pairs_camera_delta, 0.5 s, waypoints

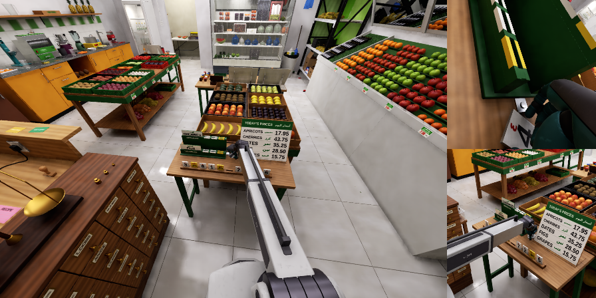R 70 52 1170, 14 65 75, -58 -56 59, 23, tips 16 18 106, 16 77 106, 6 37 87, -9 32 78, -18 32 70. Base. Camera 838, 0 -73 -68

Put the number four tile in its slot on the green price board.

position x=+1 y=+0 z=+0 grip=-6 thumb thumb_x=+0 thumb_y=+2 thumb_z=-1 index index_x=+1 index_y=-7 index_z=+0 middle middle_x=+0 middle_y=+0 middle_z=+0 ring ring_x=+0 ring_y=+0 ring_z=-1 little little_x=+0 little_y=+0 little_z=+1 | base forward=+0 left=+0 turn_left=+0.0
